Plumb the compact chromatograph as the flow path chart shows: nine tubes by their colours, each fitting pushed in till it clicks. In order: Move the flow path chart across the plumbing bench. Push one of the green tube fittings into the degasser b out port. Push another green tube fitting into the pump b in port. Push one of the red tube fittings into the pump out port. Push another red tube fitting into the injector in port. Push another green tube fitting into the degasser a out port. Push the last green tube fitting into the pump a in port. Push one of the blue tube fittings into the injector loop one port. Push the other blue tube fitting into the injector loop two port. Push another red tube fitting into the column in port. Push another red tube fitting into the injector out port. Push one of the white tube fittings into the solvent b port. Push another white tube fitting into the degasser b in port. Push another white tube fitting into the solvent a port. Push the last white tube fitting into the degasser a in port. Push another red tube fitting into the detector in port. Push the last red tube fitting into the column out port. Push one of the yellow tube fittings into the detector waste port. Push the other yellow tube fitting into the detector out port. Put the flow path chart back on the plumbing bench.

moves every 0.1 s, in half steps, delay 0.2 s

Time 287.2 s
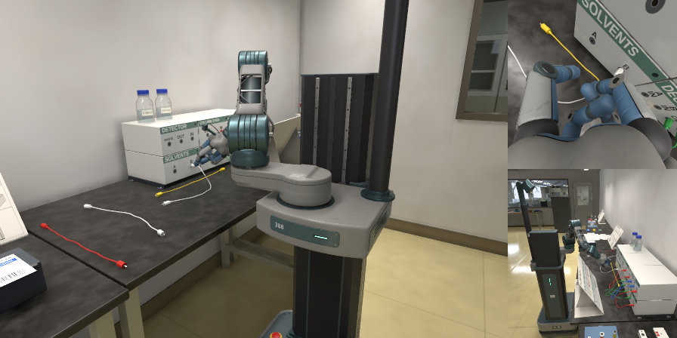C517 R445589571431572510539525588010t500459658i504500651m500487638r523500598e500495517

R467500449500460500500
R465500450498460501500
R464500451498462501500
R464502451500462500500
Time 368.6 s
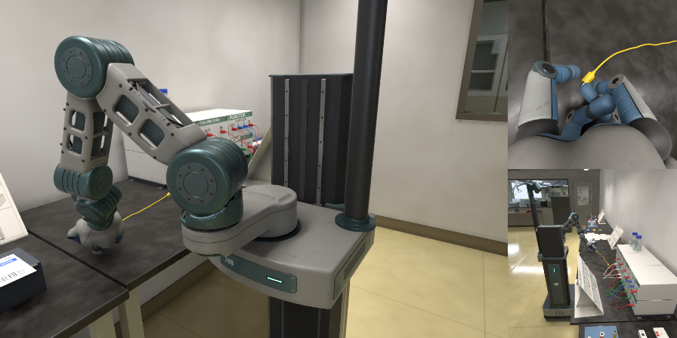C517 R393611447464572559593526526009t500459658i503500651m500487638r523500598e434496393

R517436559500518500500
R524444580500522500500
R529456592500522500500
R530470598500524500500
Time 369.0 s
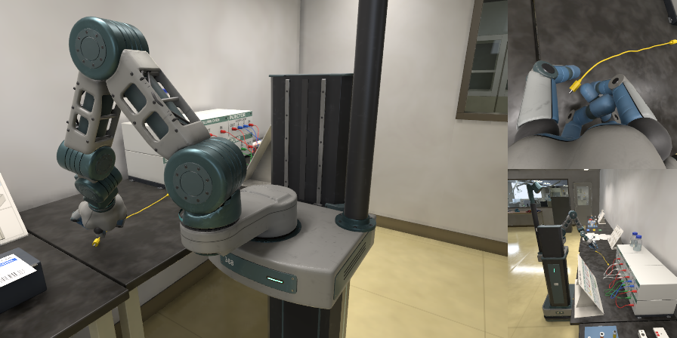C517 R395598455469572563595526517009t500459658i503500651m500487638r523500598e442488397

R532480601500524500500
R534490602500524500500
R535494604500524500500
R534496602500522500500
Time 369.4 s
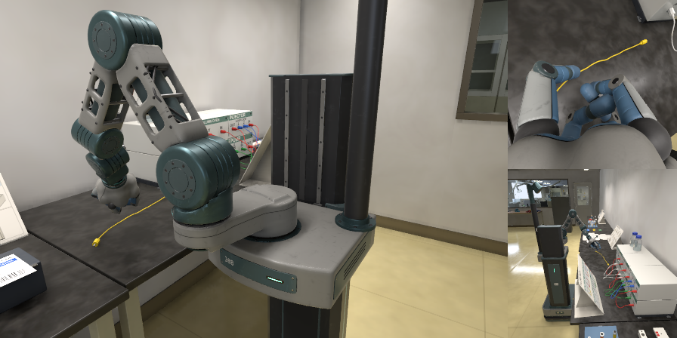C517 R402592476480572567597526501009t500459658i503500651m500487638r523500598e443487407

R534498602500522500500
R534500602502522499500
R533504603502524499500
R530506602500524500500
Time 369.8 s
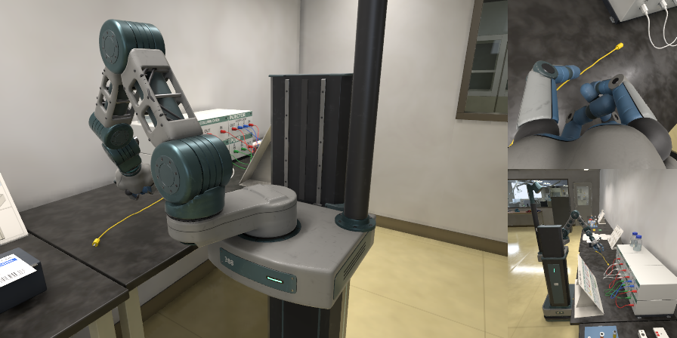C517 R409592498492572569595526484009t500459658i503500651m500487638r523500598e440489421

R527508602500522500500
R522518600501522502500
R517530591501522502500e475540578
R508540564500516500500e473542566
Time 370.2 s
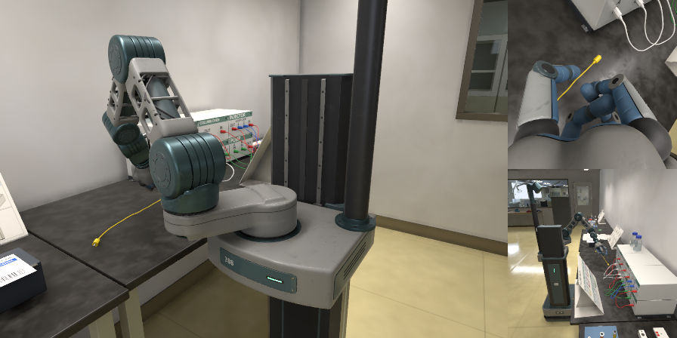C517 R415593520504572569591525468009t500459658i503500651m500487638r523500598e436496436

R503544535502510499500e476536543
R501528511
hold
R499500498
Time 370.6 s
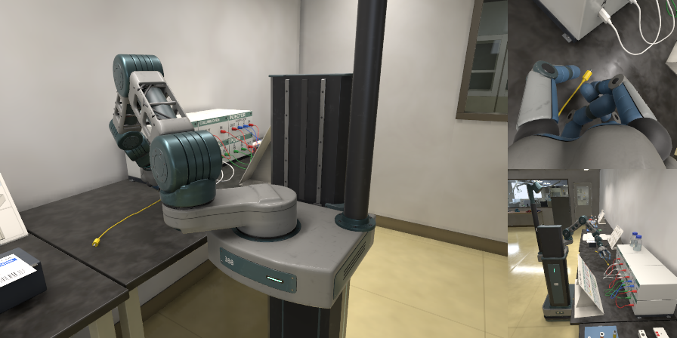C517 R417602532512572568587525458009t500459658i503500651m500487638r523500598e431503446

hold
hold
hold
R500500500i509500505
Ri510500503
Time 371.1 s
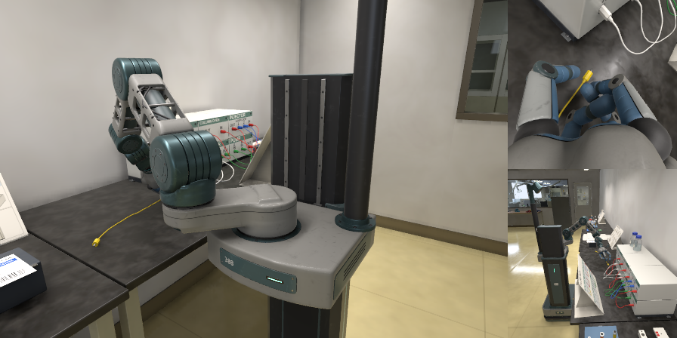C517 R417602532511572569588526459009t500459658i503500651m500487638r523500598e431503446

Ri510500502
Ri509500501
Ri511500502
Ri512500503
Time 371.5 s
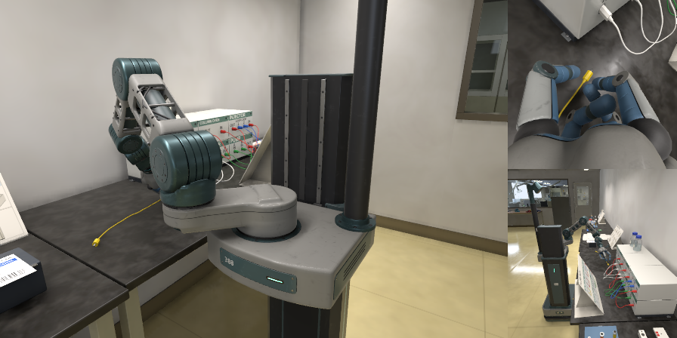C517 R417602532511572569588526459016t500459658i514500655m500493644r523500598e431503446

hold
hold
hold
Ri491500500
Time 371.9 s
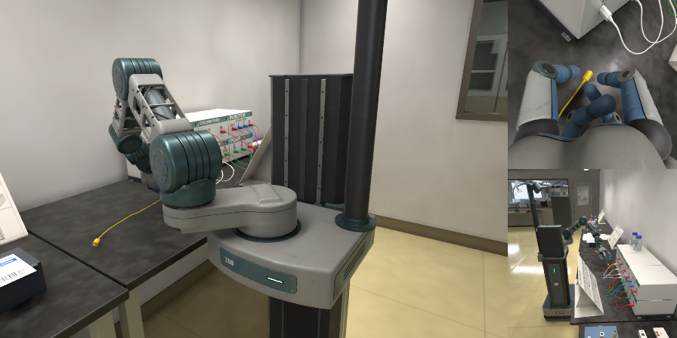C517 R417602532511572569588526459017t500459658i525500657m500494645r523500598e431503446

Ri483500492
Ri483500492
Ri484500491
Ri484500490
hold
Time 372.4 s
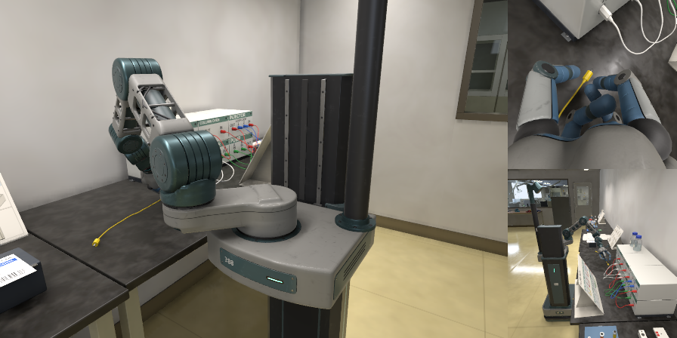C517 R417602532511572569588526459016t500459658i513500653m500494644r523500598e431503446

hold
Ri485500490
hold
Ri485500490
Ri485500490
Ri485500490
Ri485500490
R503510505i485500489
R508526514500498500500i485500489
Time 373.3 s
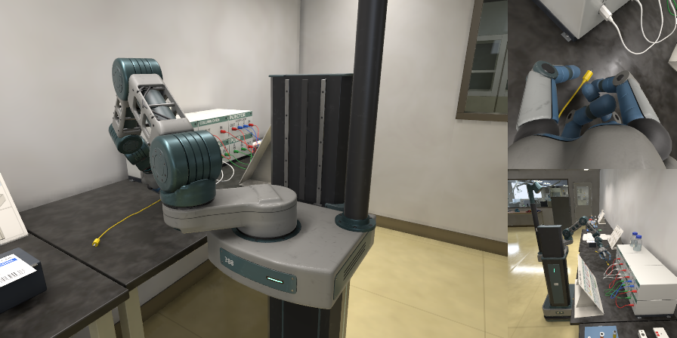C517 R417602532511572569588526459011t500459658i508500650m500489640r523500598e431503446

R510536517
R508536514499498503500
R504528507i485500489
R504524503500498500500
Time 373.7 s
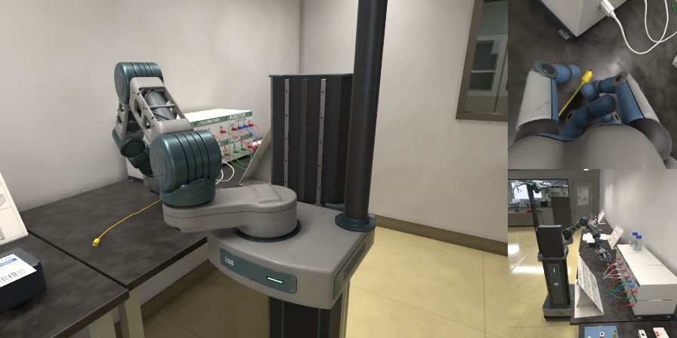C517 R418608535511572569588526460010t500459658i507500650m500488639r523500598e431507450

R502516499
R499508498
hold
R500500500
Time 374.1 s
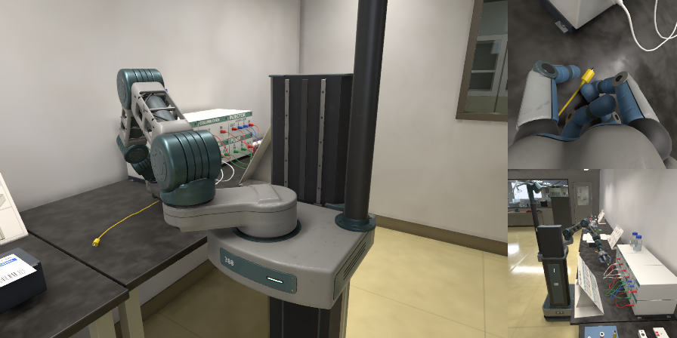C517 R419612535510572569588526461010t500459658i506500649m500488639r523500598e430509452

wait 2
R500494500
R500490500
R502492503
R505496509
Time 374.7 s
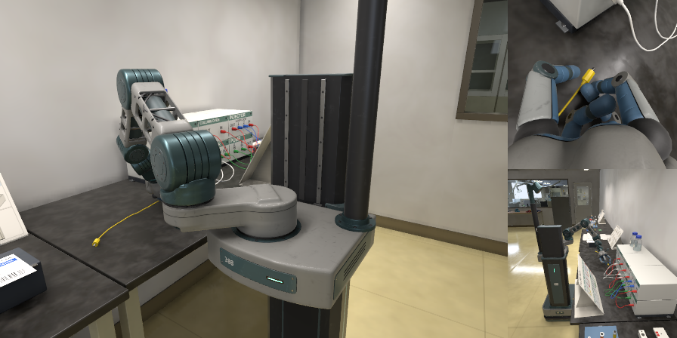C517 R419611535510572569588526461010t500459658i506500649m500488639r523500598e430508452

R505504509
R502510503
R499508498
hold
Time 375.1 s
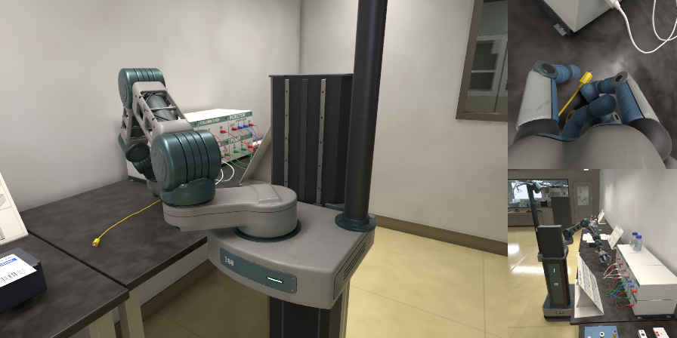C517 R420612537510572569588526460010t500459658i506500649m500488639r523500598e431509453

hold
hold
Rt500511500
Rt500515501
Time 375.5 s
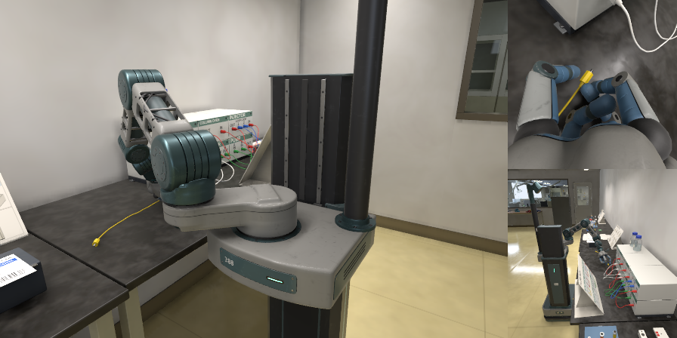C517 R419612536510572569588526461010t500459658i506500649m500488639r523500598e430509453

Rt500515500
Rt500515500
Rt500516499
Rt500517497
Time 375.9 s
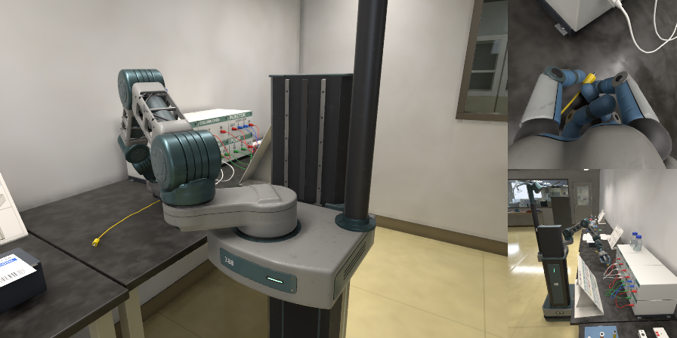C517 R419611537509572569588527461000t500472659i506500649m500488639r523500598e430509453

Rt500522493
R505508502t500528487
Rt500528486
Rt500527486
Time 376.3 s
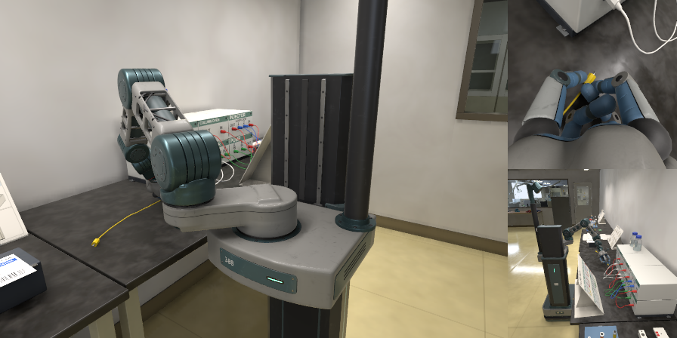C517 R419611536508571570588527461000t500474662i506500650m500488639r523500598e431508452

Rt500526486
hold
Rt500526486
R506508499
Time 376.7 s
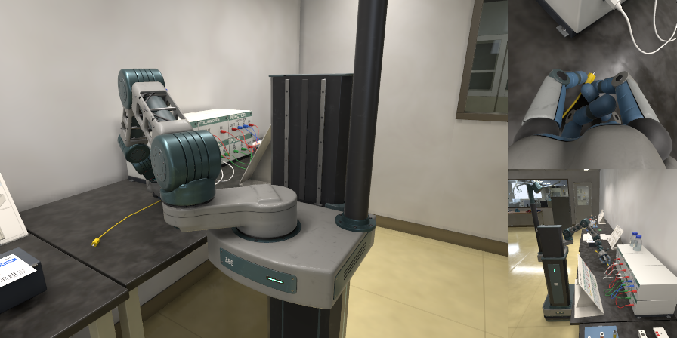C517 R419611537509571570588527461000t500475660i507500650m500488639r523500598e431509452

hold
hold
hold
R501480497499498498500
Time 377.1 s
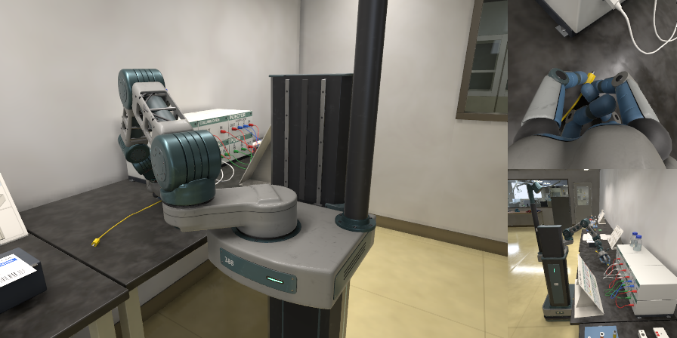C517 R419611537509571570588527461000t500475660i507500650m500488639r523500598e431509452

R500452496500494500500
R496422489501486502500
R495412480500480500500
R493404472500474500500
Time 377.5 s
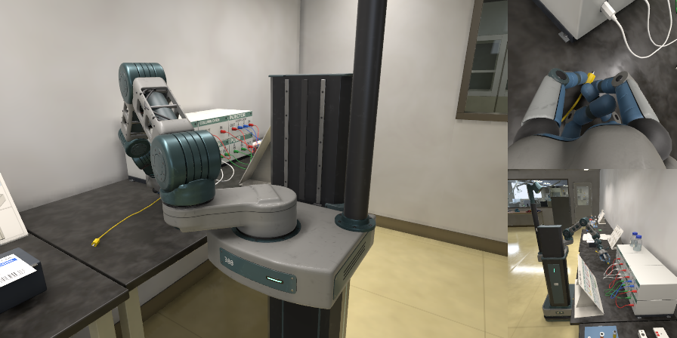C517 R419602536505571570590528466000t500475660i507500650m500488639r523500598e434502448

R492402465497472499500
R492400465497470499500
R489400465500470500500
R489402465500470500500
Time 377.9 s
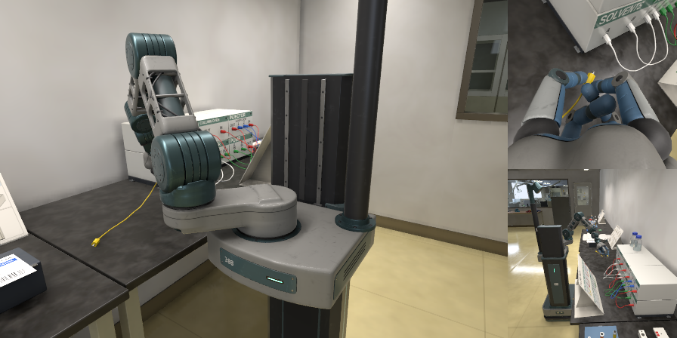C517 R417582529491571570595527484000t500475660i507500650m500488639r523500598e445487436

R489402465499468498500
R486402467497468499500
R481402467498466501500
R474404466498464501500
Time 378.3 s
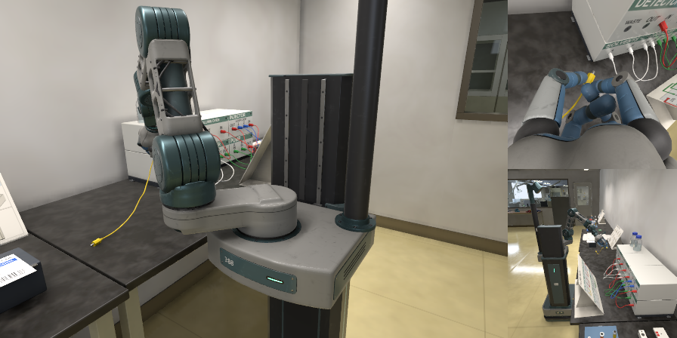C517 R414561521476571566596527506000t500475660i507500650m500488639r523500598e456479422

R468408468499464498500
R460412470499462498500
R453416469498460501500
R447422470498460501500
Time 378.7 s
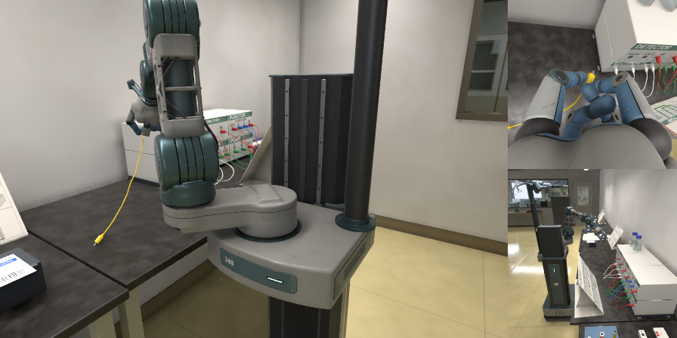C517 R407542514461572558592526530000t500475660i507500650m500488639r523500598e462476413

R443428472500460500500
R445438480500460500500
R454452491498460501500
R476478514497460499500
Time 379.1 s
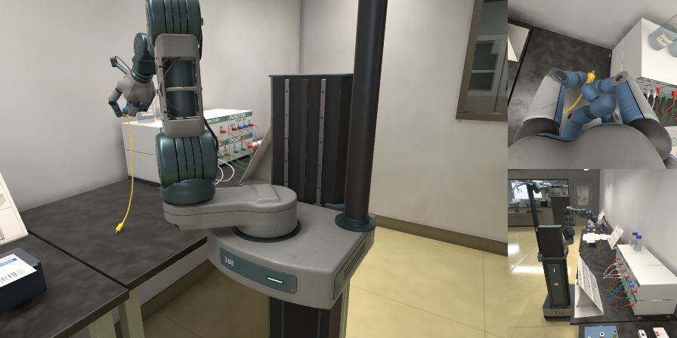C517 R396527507446571545580526555000t500475660i507500650m500488639r523500598e462476415

R497502536498460501500
R527528556498464501500
R552546565498470501500
R573554560499480503500
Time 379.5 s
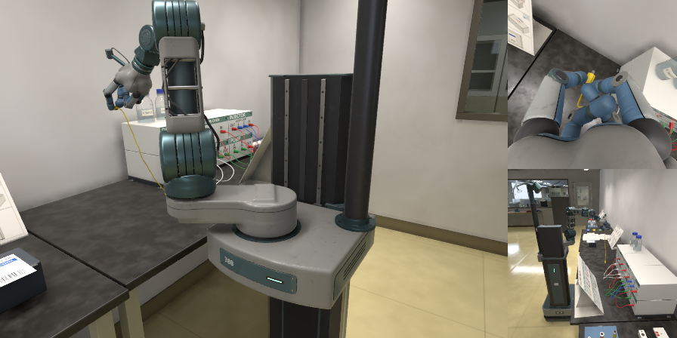C517 R394526513437572528562525574000t500475660i507500650m500488639r523500598e461477432

R586554551499488503500
R591552540
R595554538
R593554539
